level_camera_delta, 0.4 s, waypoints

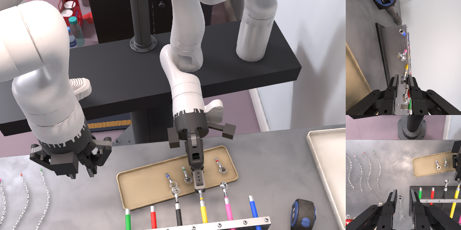R -169 594 299, 0 100 1, 99 0 11, 27. L 49 712 332, 11 14 -98, -8 -99 -15, 20. Camera 1609, -1 82 57, 100 1 0

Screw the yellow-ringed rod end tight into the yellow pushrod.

R500500500500500500500 L499502500507510432486
